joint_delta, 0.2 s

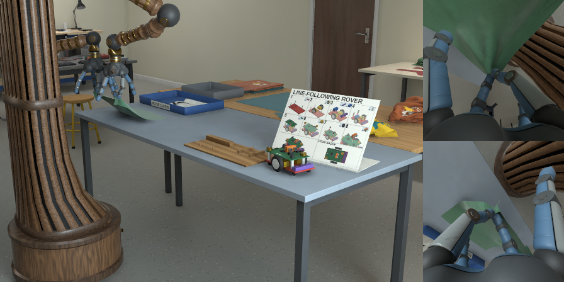R joints 43 63 -140 128 36 -75 7, 303 -104 935, 0 0 -100, -14 99 0, 0, tips 0 -9 179, 124 0 174, 0 8 180, -115 0 177. L joints -50 -28 17 129 8 -101 115, 312 141 936, 0 0 -100, -21 -98 0, 0, tips 0 6 180, 116 0 177, -1 -10 183, -116 0 177. Torso joints 613. Base. Camera -1114 -2597 1467, 61 74 -27, 77 -64 -1

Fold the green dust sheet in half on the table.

R500498497494497504498500t500526483i505500496m500464471r499500499 L503499500493503509497500t500473481i500500500m501542469r500500500 T524 B500500500
